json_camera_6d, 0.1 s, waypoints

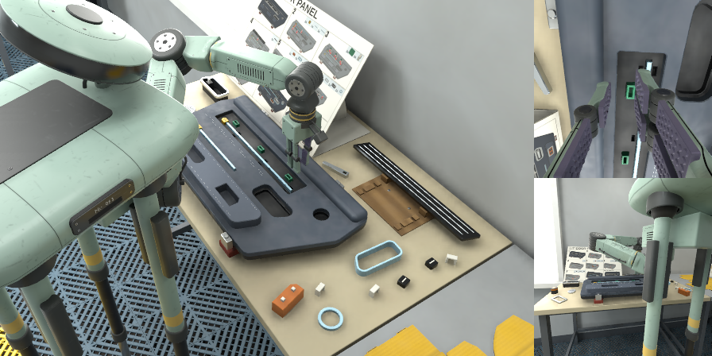R 85 -44 1438, 0 72 69, -82 40 -42, 24. Base. Camera 1903, 0 -72 -69
{"arm": {"position": [0.085, -0.044, 1.438], "rotation": [0.578, 0.563, -0.590, -0.816, 0.399, -0.418], "gripper": 0.024}, "base": [0.000, 0.000, 0.000]}

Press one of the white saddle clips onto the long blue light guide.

{"arm": {"position": [0.153, -0.016, 1.405], "rotation": [0.673, 0.512, -0.534, -0.740, 0.463, -0.488], "gripper": 0.024}, "base": [0.000, 0.000, 0.000]}
